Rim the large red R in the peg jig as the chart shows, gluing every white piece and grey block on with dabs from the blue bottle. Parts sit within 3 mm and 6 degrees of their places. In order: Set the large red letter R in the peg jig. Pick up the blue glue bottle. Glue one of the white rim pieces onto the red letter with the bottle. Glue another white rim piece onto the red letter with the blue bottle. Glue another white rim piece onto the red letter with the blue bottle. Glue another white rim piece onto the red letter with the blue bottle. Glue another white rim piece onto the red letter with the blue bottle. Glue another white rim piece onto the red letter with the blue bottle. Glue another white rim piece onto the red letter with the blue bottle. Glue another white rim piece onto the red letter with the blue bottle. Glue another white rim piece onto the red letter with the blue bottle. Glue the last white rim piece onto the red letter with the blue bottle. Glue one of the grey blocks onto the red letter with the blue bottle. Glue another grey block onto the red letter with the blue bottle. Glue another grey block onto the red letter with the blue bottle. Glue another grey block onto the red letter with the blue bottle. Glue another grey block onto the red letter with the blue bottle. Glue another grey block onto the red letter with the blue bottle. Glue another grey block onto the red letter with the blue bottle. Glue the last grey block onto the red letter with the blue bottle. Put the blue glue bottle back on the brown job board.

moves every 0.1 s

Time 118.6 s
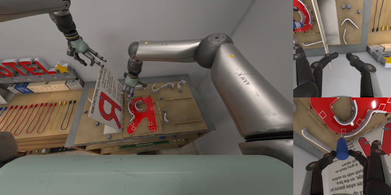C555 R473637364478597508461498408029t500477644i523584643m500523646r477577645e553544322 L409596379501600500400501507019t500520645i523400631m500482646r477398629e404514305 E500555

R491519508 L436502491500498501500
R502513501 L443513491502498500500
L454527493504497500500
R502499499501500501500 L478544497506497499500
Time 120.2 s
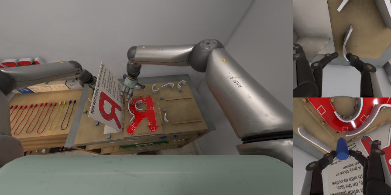C555 R472641365477597509461499408029t500477644i523584643m500523646r477577645e549548322 L409662383508595530400508499019t500520645i523400631m500482646r477398629e382555299 E500555

hold
hold
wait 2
R502499498 L502498499
R503499498 L503498499
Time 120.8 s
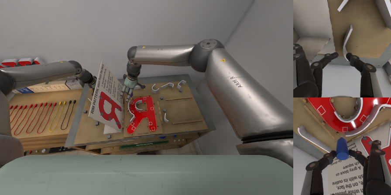C555 R473641365477597509461499408029t500477644i523584643m500523646r477577645e549548322 L409662383508595530400508499019t500520645i523400631m500482646r477398629e383555299 E500555

hold
hold
hold
R504505499 L501504498
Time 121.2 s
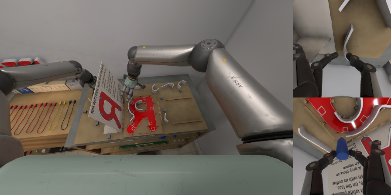C555 R473641365477597509461499408029t500477644i523584643m500523646r477577645e549548322 L409662383508595530400508499019t500520645i523400631m500482646r477398629e383555299 E500555

R506511500 L501510498
R505511500 L501514499e508508507
R502506499 L501516500e510508509
R501497498 L501513499500500500500
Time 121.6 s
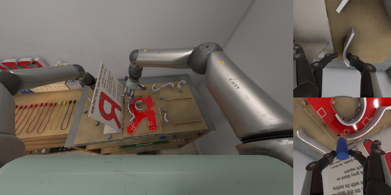C555 R474646365477597509461499408029t500477644i523584643m500523646r477577645e550550322 L410669383508595530400508499019t500520645i523400631m500482646r477398629e385558301 E500555

R503488499 L500509498
R510482505 L500504498
R518483511
R523495514
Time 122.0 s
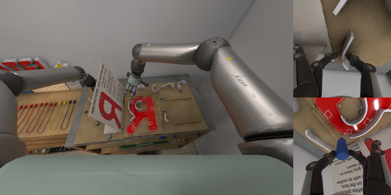C555 R479639369477597509461499408029t500477644i523584643m500523646r477577645e553547323 L409671383508595530400508499019t500520645i523400631m500482646r477398629e385559301 E500555

R522509513
R513509508
hold
R500499498
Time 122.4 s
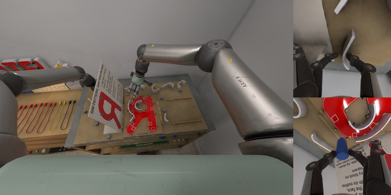C555 R483643372477597509461499408029t500477644i523584643m500523646r477577645e555548322 L409671383508595530400508499019t500520645i523400631m500482646r477398629e385559301 E500555

hold
hold
hold
hold
